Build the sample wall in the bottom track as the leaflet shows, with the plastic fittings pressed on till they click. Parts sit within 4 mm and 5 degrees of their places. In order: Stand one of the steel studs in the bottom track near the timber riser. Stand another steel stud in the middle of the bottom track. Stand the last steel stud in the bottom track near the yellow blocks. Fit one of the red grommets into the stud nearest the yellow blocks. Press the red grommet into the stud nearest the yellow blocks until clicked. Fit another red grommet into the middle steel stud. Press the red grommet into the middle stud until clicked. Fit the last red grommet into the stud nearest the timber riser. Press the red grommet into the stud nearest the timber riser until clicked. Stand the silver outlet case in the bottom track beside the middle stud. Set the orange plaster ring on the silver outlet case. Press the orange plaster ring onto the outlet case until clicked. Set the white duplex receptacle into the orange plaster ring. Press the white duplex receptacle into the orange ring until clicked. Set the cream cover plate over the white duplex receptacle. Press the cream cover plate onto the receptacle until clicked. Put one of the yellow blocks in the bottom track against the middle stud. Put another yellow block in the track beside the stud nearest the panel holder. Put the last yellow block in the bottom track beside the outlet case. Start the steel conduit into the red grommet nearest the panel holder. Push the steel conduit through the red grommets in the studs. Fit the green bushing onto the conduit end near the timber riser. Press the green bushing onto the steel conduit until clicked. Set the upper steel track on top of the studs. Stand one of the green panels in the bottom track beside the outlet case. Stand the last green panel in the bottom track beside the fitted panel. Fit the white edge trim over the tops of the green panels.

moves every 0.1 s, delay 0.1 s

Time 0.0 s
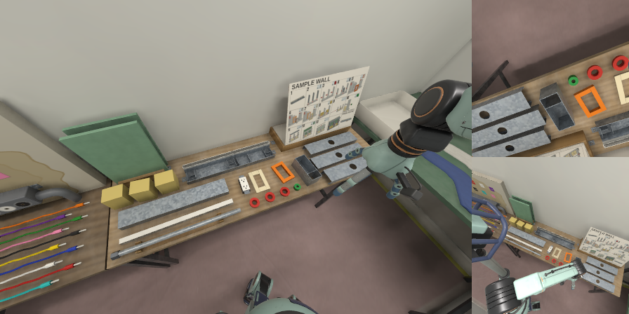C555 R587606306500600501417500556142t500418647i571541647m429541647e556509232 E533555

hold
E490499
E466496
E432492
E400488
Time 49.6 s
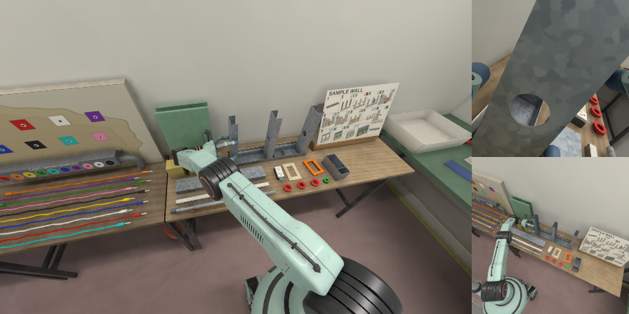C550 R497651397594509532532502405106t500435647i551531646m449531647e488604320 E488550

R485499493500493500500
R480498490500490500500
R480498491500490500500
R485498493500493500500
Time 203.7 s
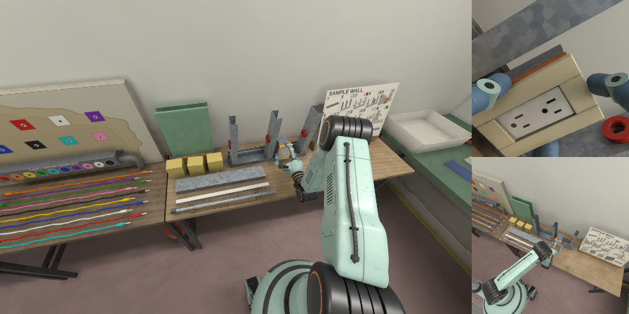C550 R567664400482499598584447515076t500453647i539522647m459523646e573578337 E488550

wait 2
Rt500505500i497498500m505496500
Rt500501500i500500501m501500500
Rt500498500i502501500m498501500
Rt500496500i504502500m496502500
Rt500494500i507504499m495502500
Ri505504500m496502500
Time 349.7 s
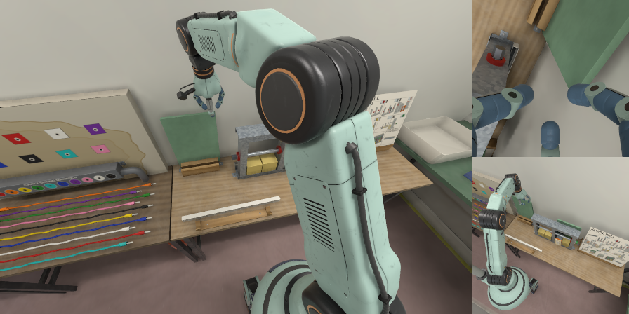C550 R474591389500597525486476596036t500474647i523513647m478513647e520527300 E488550

R455513515504497503500
R467509512503498503500
R478506509503499503500
R490503504502499502500
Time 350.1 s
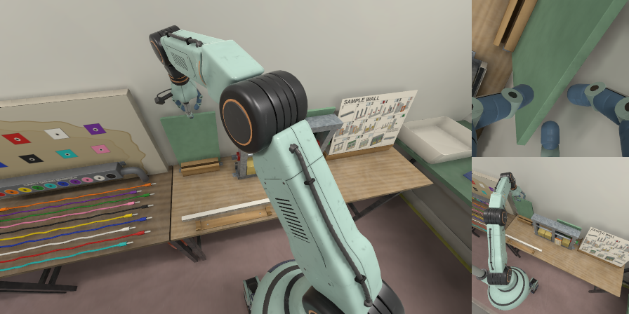C550 R453597396495595530482470594036t500474647i523513647m478513647e508540308 E488550

R498501501
hold
hold
hold
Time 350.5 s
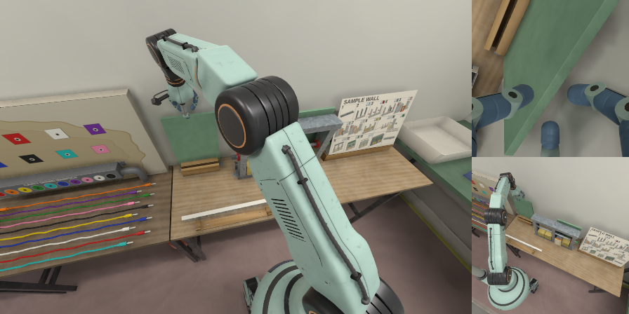C550 R451597397494595531482469593036t500474647i523513647m478513647e507540308 E488550

R500506503
R499513505
R499516506
R499515505
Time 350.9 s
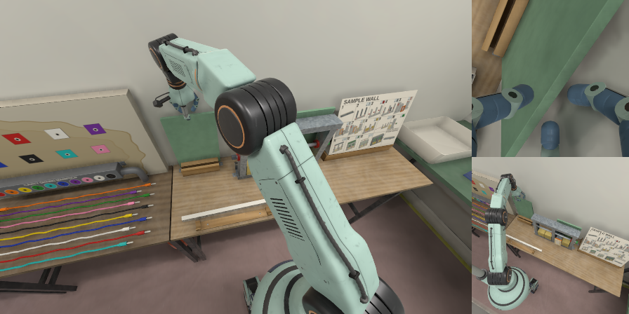C550 R451601398494595531482469593036t500474647i523513647m478513647e507542309 E488550

R499513504
R499510503
R500507501
R500503501t500505500i496497500m505497500
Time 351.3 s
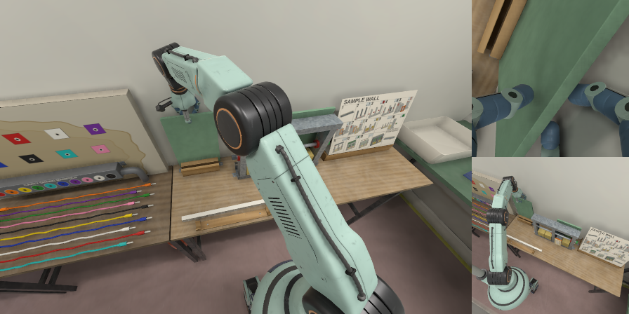C550 R451606400494595531482469593036t500474647i523513647m478513647e506544310 E488550

R500501500
R500501500t500505500i495497500
Rt500505500i495498500m505497500
Rt500505500i495498500m505497500
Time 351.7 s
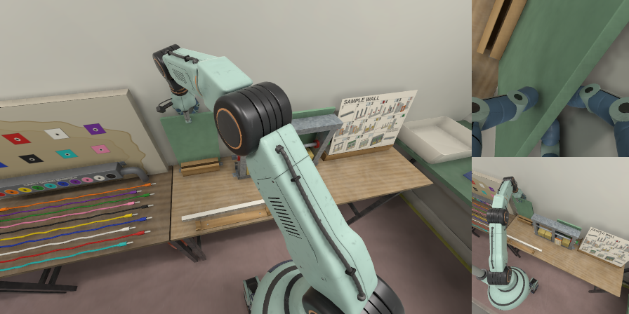C550 R451607400494595531482469593025t500480647i518510647m482510647e506544310 E488550

Rt500506500i495497500m505497500
Rt500500499i495497500m505497500
Ri495496499m506496499
Ri494496499m506496499
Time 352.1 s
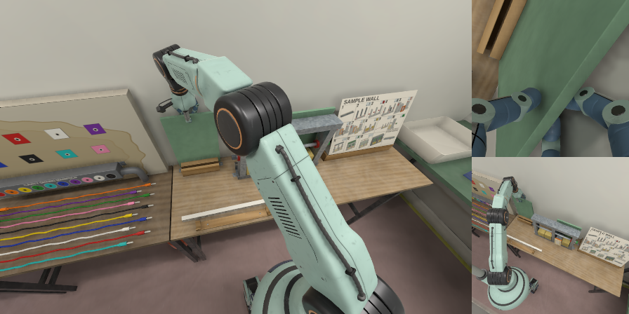C550 R451607400494595531482469593017t500481647i513508647m487508648e506544310 E488550

Ri494496499m506496499
Rt500501500m506496499
Rt500501500i495496499m506496499
Ri495496499m506496499
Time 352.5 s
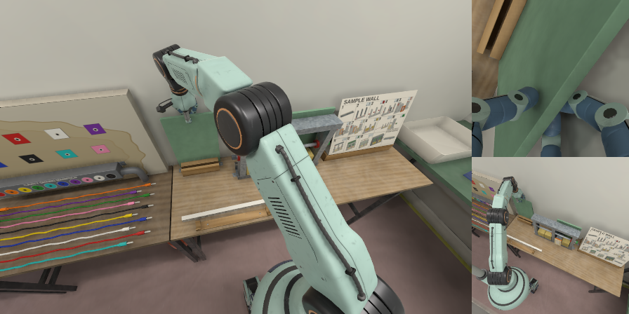C550 R451607400494595531482469593012t500479647i509506647m492506648e506544310 E488550

Rt500502499i498498499m502497498
Rt500514494i485490489m516490488
Rt500525487i472483476m528482475
Rt500532480i465479465m535478464
Ri467479466m534479465
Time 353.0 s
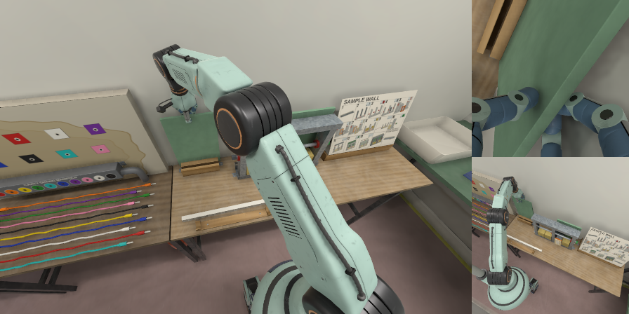C550 R451607400494595531482469593007t500480647i506505646m495505646e506544310 E488550

hold
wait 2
R499498500
hold
hold
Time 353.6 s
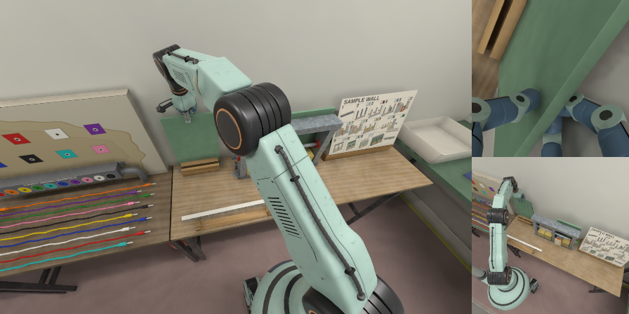C550 R451607400494595530482469593005t500482646i505505646m495505646e506545311 E488550

hold
R500494500
R500489500
R500483499
R501479499
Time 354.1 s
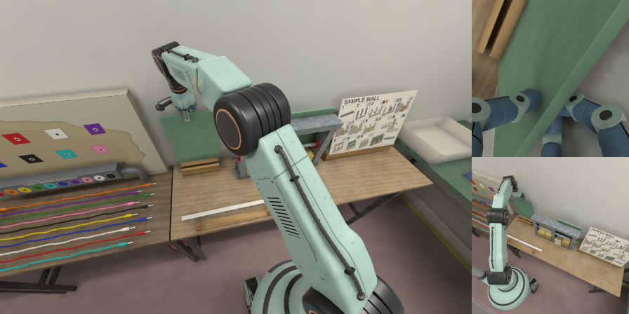C550 R451604400494595530482469593005t500482646i505505646m496505646e506544310 E488550

R501474499
R501475499
R500480499
R500487499
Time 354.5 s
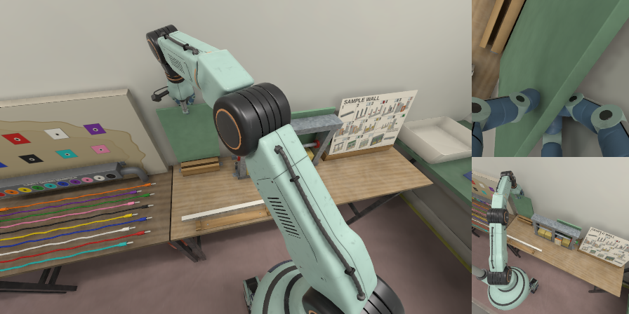C550 R451595400494595530482469593005t500482646i506504646m496505646e506544310 E488550

R502493499500500500500
R503496498499500500500i467480467
R505497497498500500500
R507498496498500500500
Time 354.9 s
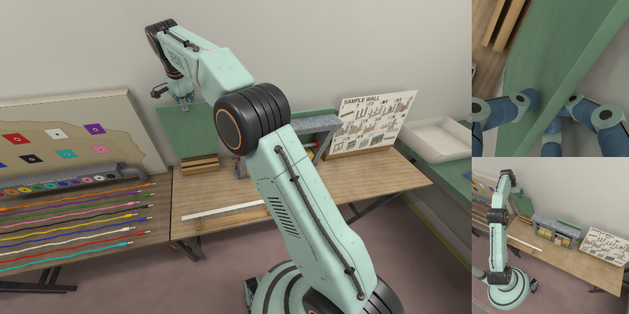C550 R452593399494595529482470594005t500481646i506504646m496504646e506545311 E488550

R509498494497500499500
R511497492495500499500
R513498491494500499500
R515498490494500499500
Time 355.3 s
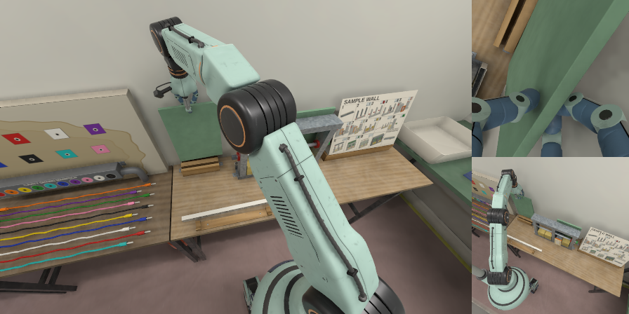C550 R456593396495597523482477595005t500481646i506504646m496504646e509542310 E488550

R515498490494500499500
R515498490494500498500
R514499491494500498500
R512498492495500499500
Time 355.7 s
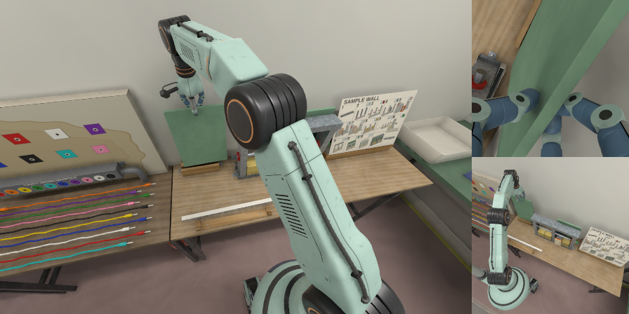C550 R462593392497599515481484597005t500481646i506504646m496504646e511540310 E488550

R510497494496500499500
R508497495497500499500
R505498496497501500500
R503498497498501500500
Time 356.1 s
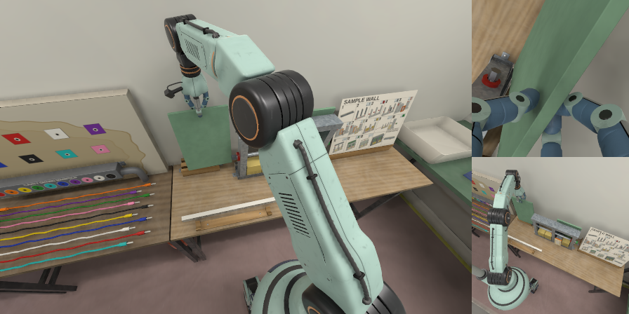C550 R466593390498600510481490598005t500481646i506504646m496504646e513539310 E488550

R502498498
hold
hold
hold
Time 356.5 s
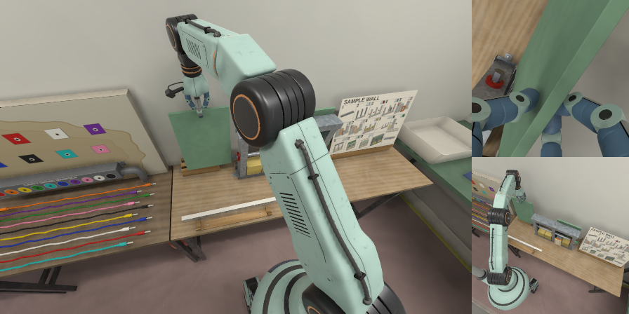C550 R466593389498600509482491598005t500481646i506504645m496504646e513539310 E488550

hold
hold
R501498499
R501499499
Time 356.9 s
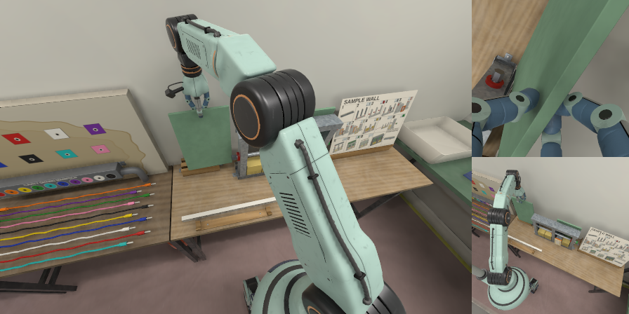C550 R466593389498600509482491598005t500481646i506504645m496504646e513539310 E488550

hold
R501498499499500500500
hold
hold
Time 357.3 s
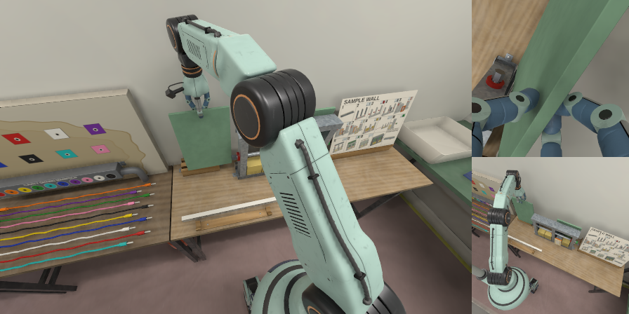C550 R467594389498600509482491598005t500481646i506503645m496504645e513539310 E488550

hold
R502498499
R505498500
R508497501
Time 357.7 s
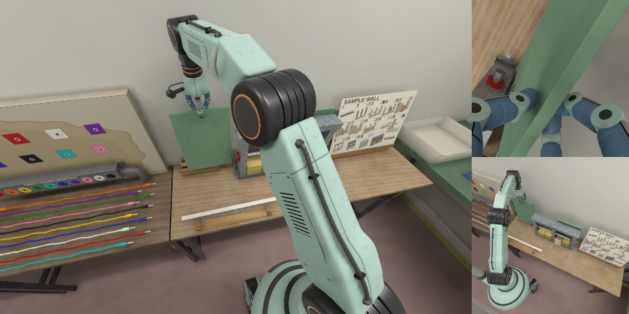C550 R467594389498600509482491598005t500481646i506503645m496504645e514539310 E488550

R513498502
R518498504
R526498505
R532499507500501499500
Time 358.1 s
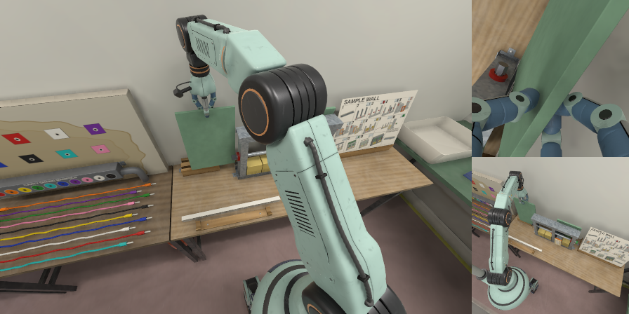C550 R475594391498600508482491598005t500481646i506503645m496504645e518536309 E488550

R539499508
R544499509
R548498511
R549499511
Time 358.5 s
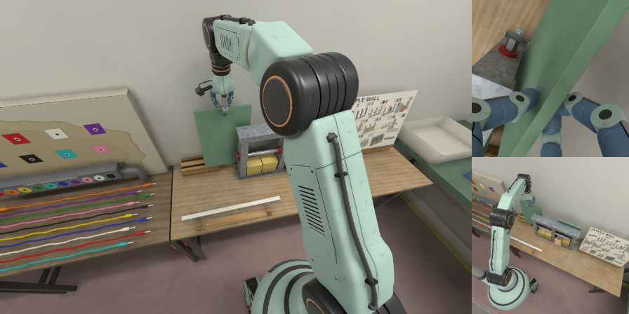C550 R494595395498600509482491598005t500481646i506503645m496504645e527532309 E488550

R548499511
R546499510500501499500
R541499509
R535499507
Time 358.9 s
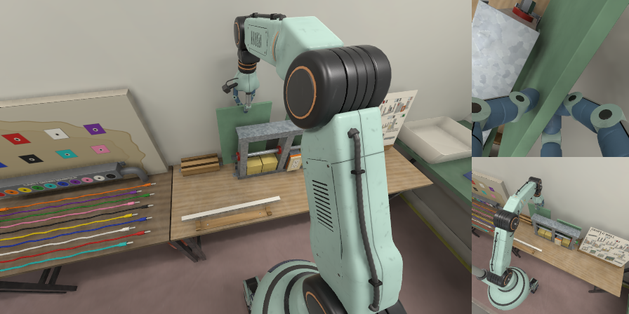C550 R512595399499600509483491598005t500481646i506503645m496504645e533530309 E488550

R528498506
R521498504
R514498503
R509498502
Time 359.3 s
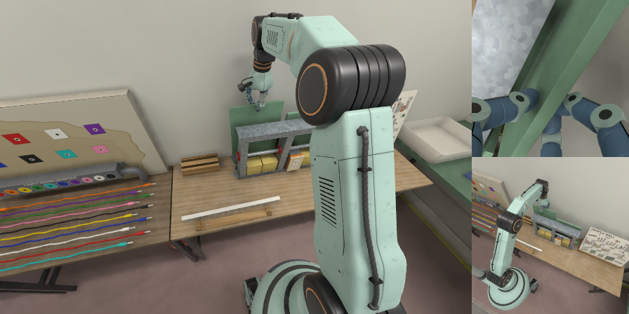C550 R523596402499600509483491598005t500481646i506503645m496504645e538530310 E488550

R505498501
hold
hold
R500498499500501500500
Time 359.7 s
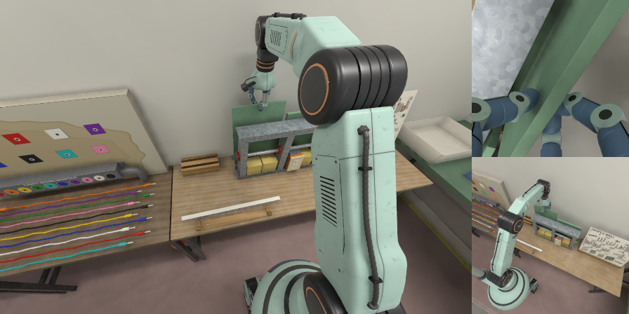C550 R525596402499600509483491598005t500481646i506503645m496504645e539531311 E488550

hold
R500497499
hold
hold
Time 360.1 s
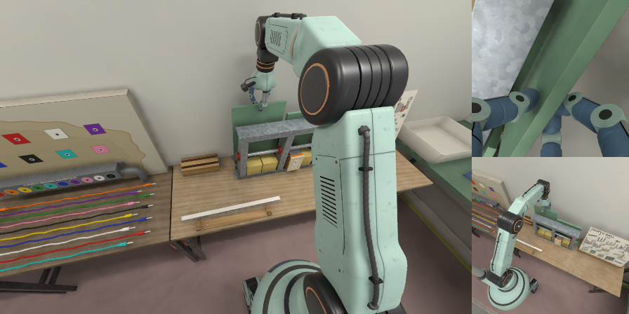C550 R525596402499600509484491598005t500481646i506503645m496504645e539530310 E488550

R501498499
R502498499
R504497499
R504497499500500499500
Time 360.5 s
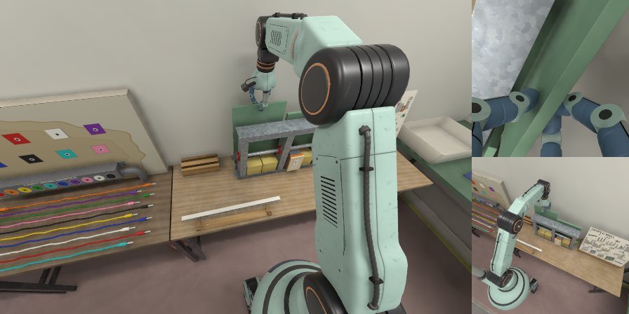C550 R525596402499600509484491598005t500481646i506503645m496504645e539530310 E488550

R504498499
R503499500
R503499500500499500500
R503500499
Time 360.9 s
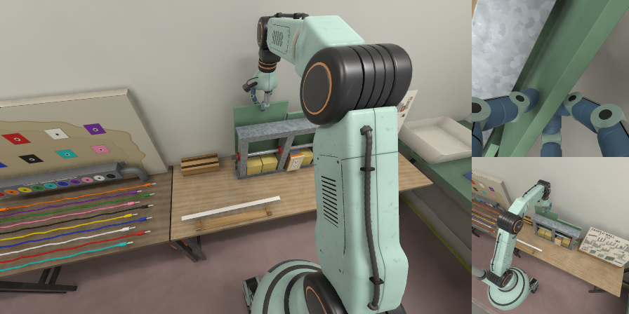C550 R527596402500600509483491598005t500481646i506503645m496504645e540530310 E488550

R502501499
R501502499
R500503499
R500504499
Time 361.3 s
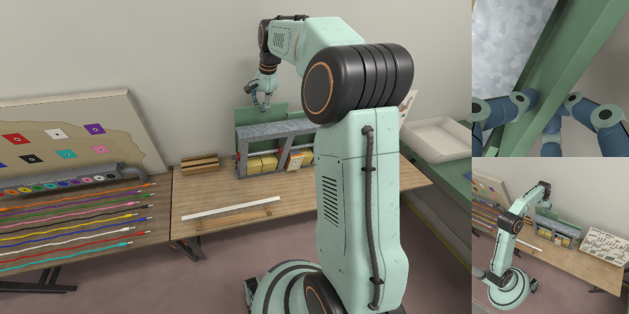C550 R527598402500600510483491598005t500481646i506503645m496504645e540530310 E488550

R500504499
R500504499
hold
R500499500
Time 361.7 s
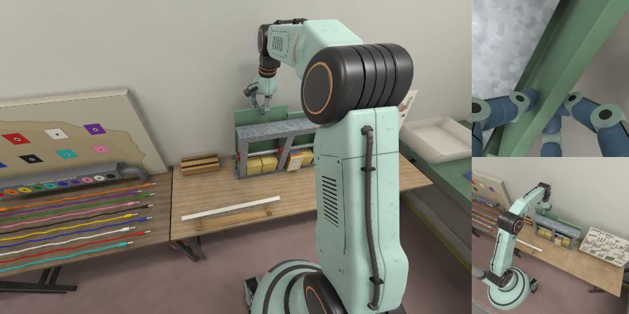C550 R527600402500600510483491598005t500481646i506503645m496504645e540530310 E488550

hold
hold
R501504496501500500500
R501510492503500500500
R502513489504500501500
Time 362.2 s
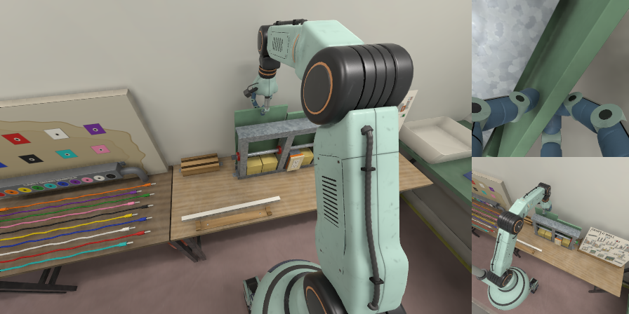C550 R527601402500599510483490598005t500481646i506503645m496504645e540530310 E488550

R502512489504500502500
R502509493
R501507497501500500500t500524487i474485477m527484476
R500504500t500509497i490494494m510494494
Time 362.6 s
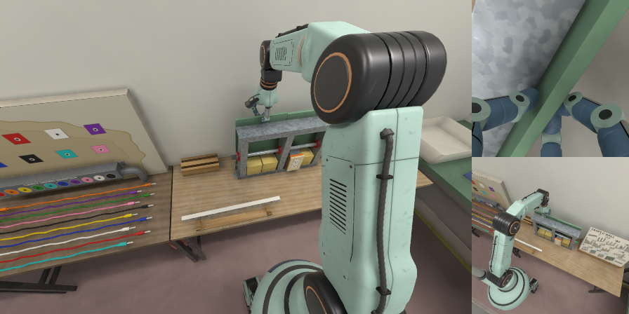C550 R528607398498599515483484597005t500481646i506503645m496504645e541525305 E488550

Rt500499500i501500500m499500500
Rt500497500i502501500m498501500
Rt500496499i504502499m496502499
Rt500489499i514508500m485508500
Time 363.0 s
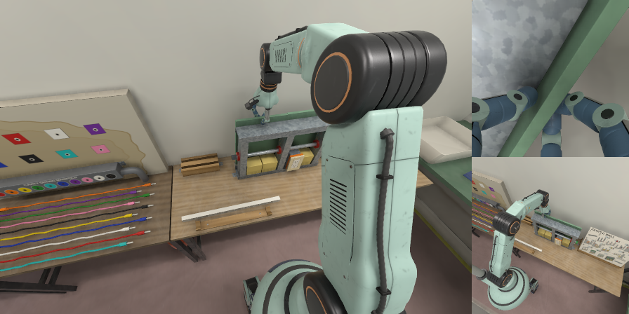C550 R528608398499599516483484597010t500478647i507505646m494505646e541525305 E488550

Rt500489499m484508500
Rt500496500i511506501
R500499500t500498501i507504501m492504501
R500495499t500499501
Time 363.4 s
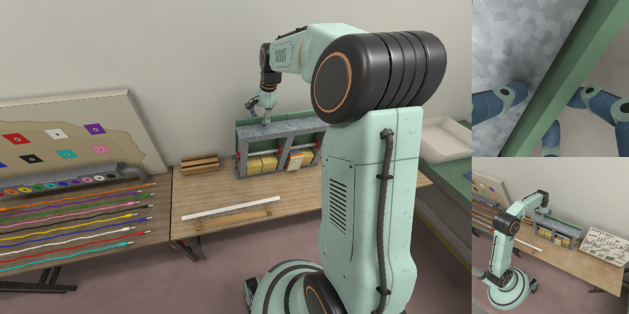C550 R528608398499599516483484597036t500468646i520512646m480512646e541525305 E488550

R500489498t500499500
R500481497t500504500
R501477496i501500500
R501477496
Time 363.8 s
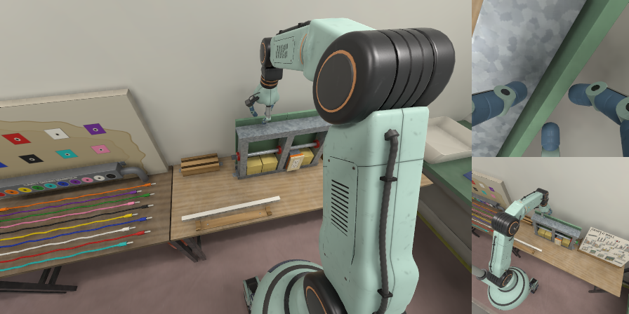C550 R528602397499599516483484597040t500470646i523514647m476514647e541523302 E488550

R500482498
R500490499
hold
hold
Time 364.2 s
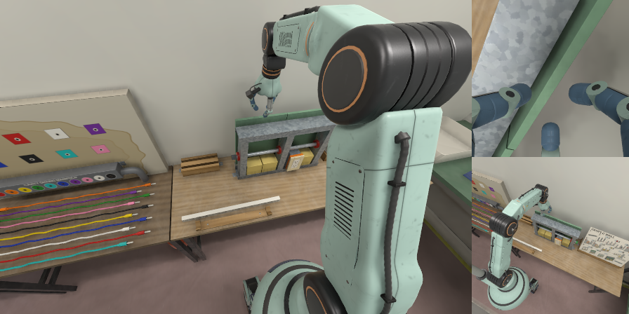C550 R528596396499599516483484597039t500472647i524514647m476514647e541523301 E488550

hold
hold
hold
R499500501
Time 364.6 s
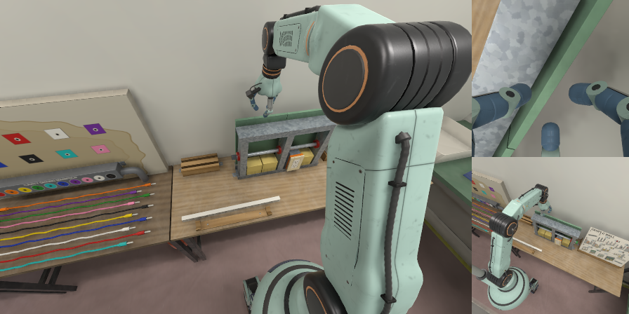C550 R528596396499599516483484597039t500472647i524514647m476514647e541523301 E488550

hold
hold
hold
hold
R499500491500501501500t500497500i503502500m497501500
